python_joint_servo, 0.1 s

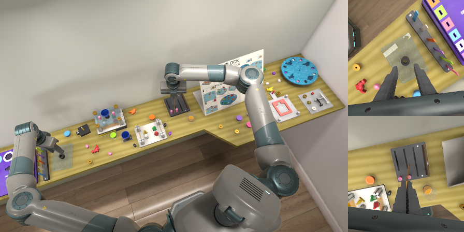R joints 93 22 -92 86 -88 89 -93, 666 -87 984, 0 -1 -100, -40 -92 0, 2. L joints 99 56 -113 63 -78 78 -29, 670 586 935, 0 0 -100, 55 83 0, 42. Torso joints 712. Base. Camera 61 143 2041, 44 -16 -88, -40 -92 -3
right.servo_j([1.624, 0.392, -1.606, 1.493, -1.529, 1.560, -1.632])
right.gripper.move(0.002)
left.servo_j([1.734, 0.980, -1.979, 1.097, -1.363, 1.369, -0.509])
left.gripper.move(0.042)
torso.move(0.712)
base.move(0.000, 0.000, 0.000)

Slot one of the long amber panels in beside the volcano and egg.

right.servo_j([1.627, 0.358, -1.604, 1.559, -1.520, 1.559, -1.305])
right.gripper.move(0.000)
left.servo_j([1.734, 0.980, -1.979, 1.098, -1.364, 1.368, -0.508])
